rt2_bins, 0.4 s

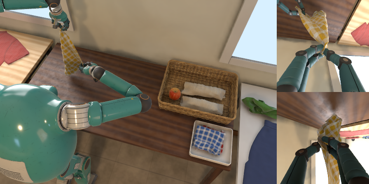R 485 -27 939, 51 71 -49, -82 57 -2, 0, tips 0 -6 147, 12 5 148, -12 4 147. L 526 75 1182, 29 17 -94, -17 98 13, 0, tips 0 7 146, 12 -5 147, -12 -2 147. Base. Camera -381 -610 2050, 56 15 -81, 28 -96 2

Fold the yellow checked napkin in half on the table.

0 134 108 142 104 145 154 255 128 128 128 128 128 128 128 128 128 127 139 126 126 129 128 255 128 128 128 128 128 128 128 128 128 128 128 128
